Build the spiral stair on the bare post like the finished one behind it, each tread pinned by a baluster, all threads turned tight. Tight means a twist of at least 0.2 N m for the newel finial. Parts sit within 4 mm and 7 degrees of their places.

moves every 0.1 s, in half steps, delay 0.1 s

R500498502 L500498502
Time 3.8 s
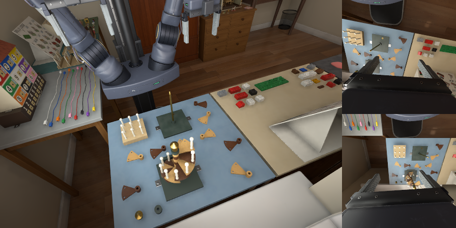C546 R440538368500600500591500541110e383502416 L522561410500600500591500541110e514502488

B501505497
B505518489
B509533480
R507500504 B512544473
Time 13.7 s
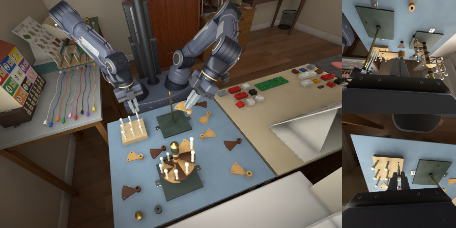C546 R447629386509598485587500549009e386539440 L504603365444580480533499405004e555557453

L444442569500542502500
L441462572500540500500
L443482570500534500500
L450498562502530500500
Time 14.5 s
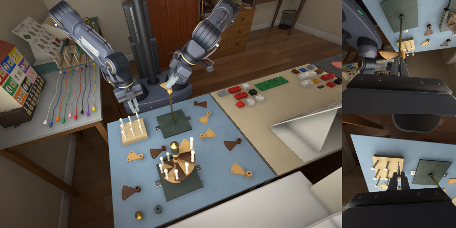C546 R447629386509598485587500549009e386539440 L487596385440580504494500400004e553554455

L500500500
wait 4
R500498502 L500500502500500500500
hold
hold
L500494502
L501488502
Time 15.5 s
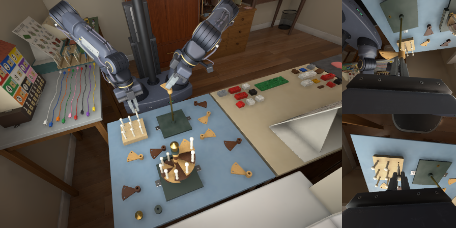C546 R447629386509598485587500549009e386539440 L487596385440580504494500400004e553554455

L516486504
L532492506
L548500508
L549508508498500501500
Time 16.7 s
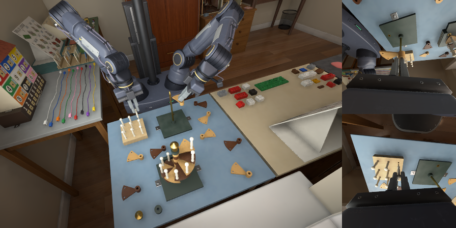C546 R447629386509598485587500549009e386539440 L499617386439579501495498400004e560558458

L500580502498498500500
L500580500
L500572502498498500500
L500560502
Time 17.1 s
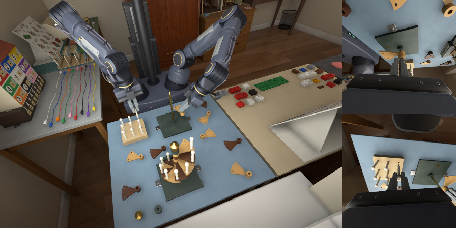C546 R447629386509598485587500549009e386539440 L499634386439579500496497400004e564563455

L500544502
L500530500498500500500
L500518500
L500512502
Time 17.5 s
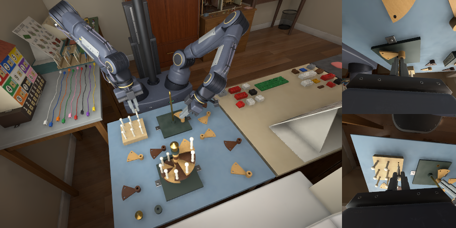C546 R447629386509598485587500549009e386539440 L499644386439579499497496400004e566567452

L500506502
L500504502500500500510
hold
hold
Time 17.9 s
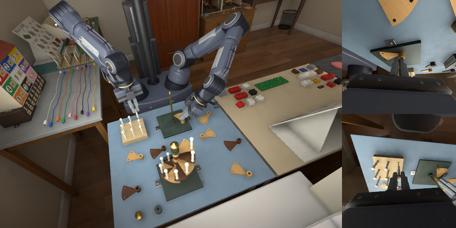C546 R447629386509598485587500549009e386539440 L499646386439579499497496400004e566568451

hold
hold
hold
hold
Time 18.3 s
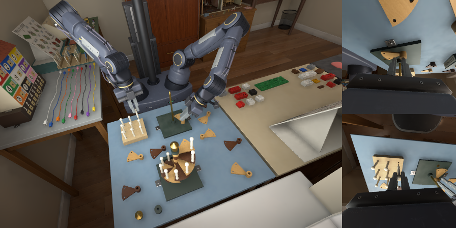C546 R447629386509598485587500549009e386539440 L499646386439579499497496400014e566568451

L500494498502502500500
L501490496504502499522
L501490494507504498500
L502492492505504497500
L501496494504502499500
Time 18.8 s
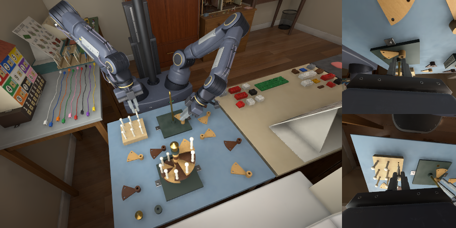C546 R447629386509598485587500549009e386539440 L499644385439579502495498400019e566568450

hold
hold
hold
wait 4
L498498501
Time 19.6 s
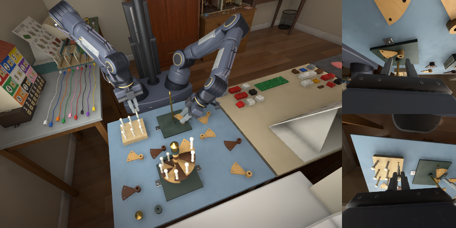C546 R447629386509598485587500549009e386539440 L500644384440580504494500400036e565568448

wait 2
L500498502
hold
L500500502
L500508500
L499516496
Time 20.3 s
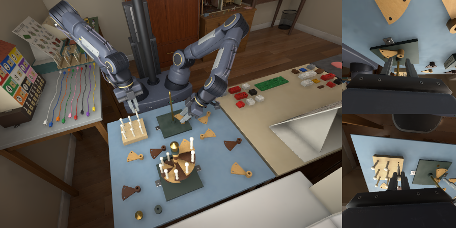C546 R447629386509598485587500549009e386539440 L499644384440580504494500400036e565568448

L499522496
L500518500
L500512502
hold
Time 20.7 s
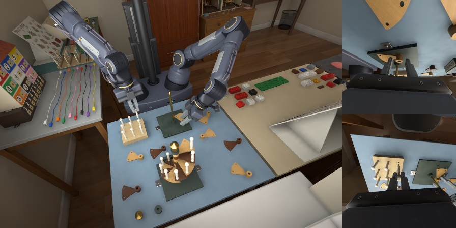C546 R447629386509598485587500549009e386539440 L499648384440580504494500400036e566570446

hold
L500498502498500500464
hold
hold
hold
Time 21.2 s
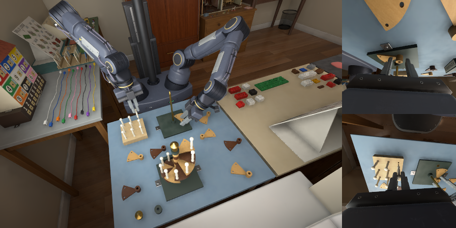C546 R447629386509598485587500549009e386539440 L499648384440580503494500400036e566571447

hold
hold
hold
hold
hold
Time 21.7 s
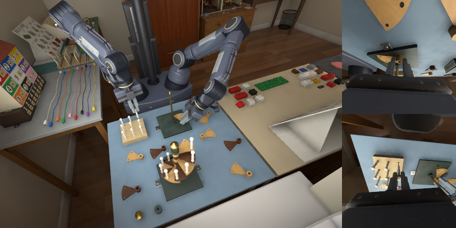C546 R447629386509598485587500549009e386539440 L499648384440580503494500400018e566571447

hold
L500496500
L500486500
L500470502
L498446501
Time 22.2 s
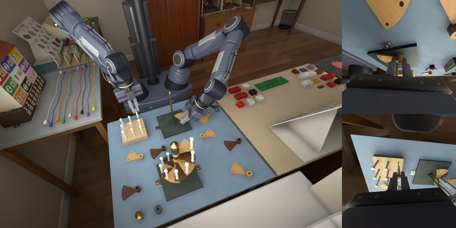C546 R447629386509598485587500549009e386539440 L499647384440580503494500400018e566570447

L498426501
L494408500
L491400504
L487396503
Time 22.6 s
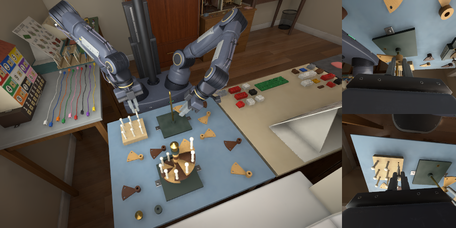C546 R447629386509598485587500549009e386539440 L499631384440580503494499400018e563564451

L487392503
L485394502
L484392504
L484392504
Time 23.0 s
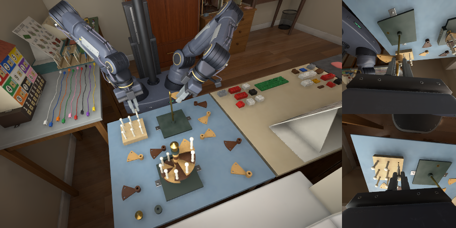C546 R447629386509598485587500549009e386539440 L496610384440580503494500400018e558558455

L481400503
L466438506
L453476507
L464508505
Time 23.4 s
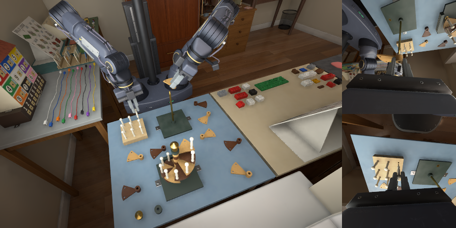C546 R447629386509598485587500549009e386539440 L491593385440580503494500400018e553554456

L483518504500500500500
hold
hold
hold
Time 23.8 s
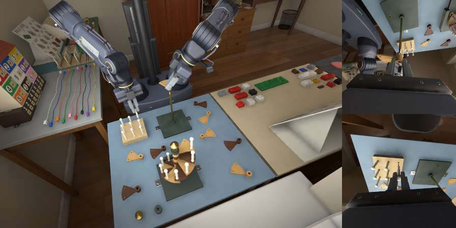C546 R447629386509598485587500549009e386539440 L487596385440580503494500400018e553553455

L500506500
L498514500
L498520500
L498524501500502500500
L500526502
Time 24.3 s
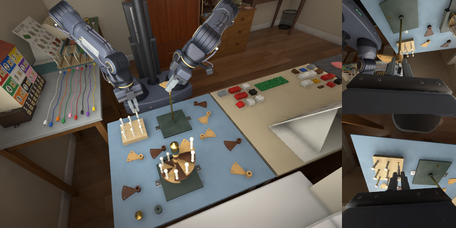C546 R447629386509598485587500549009e386539440 L487598385440580504494500400018e553554455

L500530502
L500544502
L500570502e518520486
L498584500
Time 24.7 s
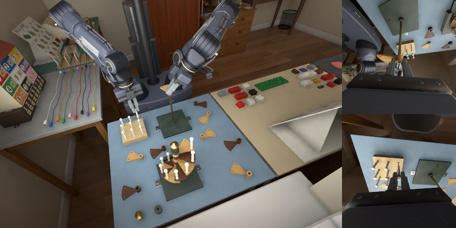C546 R447629386509598485587500549009e386539440 L487604385440580504493500400018e554555454

L500582502
L500584502
L500584502
L500584500
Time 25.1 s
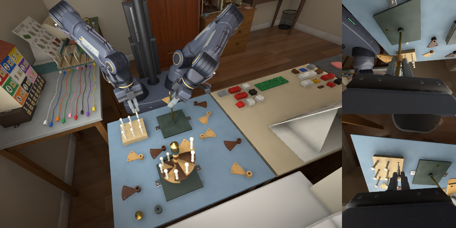C546 R447629386509598485587500549009e386539440 L487622385440580504493500400018e558560451

L500584502
L500572502
L500560502
L500542500
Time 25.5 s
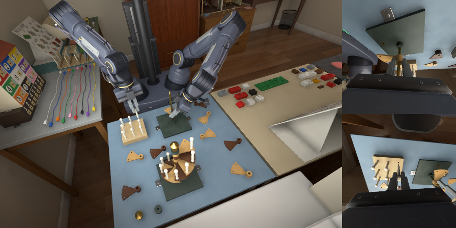C546 R447629386509598485587500549009e386539440 L487639385440580504493500400018e561566446

L500524500
L500510502
hold
hold
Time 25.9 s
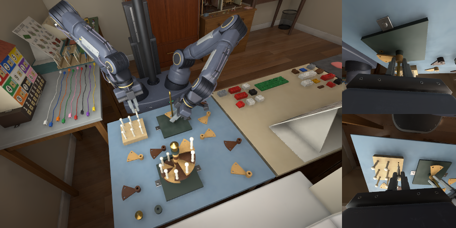C546 R447629386509598485587500549009e386539440 L487645385440580504493500400018e562568443

L500502502
L500504502500500500514
hold
hold
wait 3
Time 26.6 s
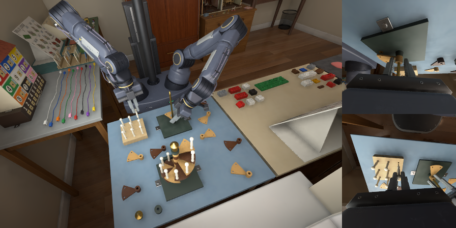C546 R447629386509598485587500549009e386539440 L487646385440580504493500400032e562568443

R501498502
R513498507
R528496511 L502496500
R557492518 L508486500
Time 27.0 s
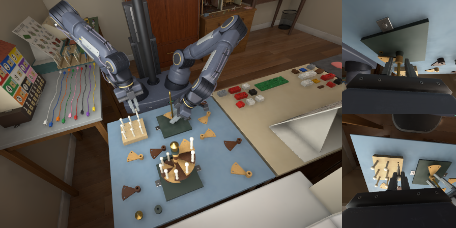C546 R447629386509598485587500549009e386539440 L487646385440580504493500400032e562568443

R580490526500500498500 L519474499
R597490532 L538460495500494500500
R603490534502500499500 L557454487500488500504
R609492533 L581466473500478500500
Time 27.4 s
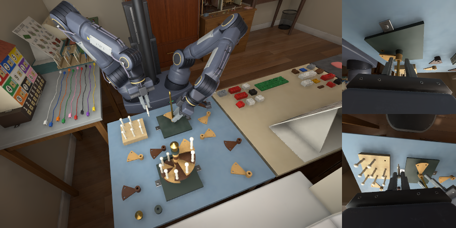C546 R462627390509598485587499549009e393539432 L491641384440580503494500400032e562567446

R607496533 L596488460500470500500
R594500529500500498500 L605502452500466500500
R576504525 L608504448500464500500
R544514515 L608506448500462500500
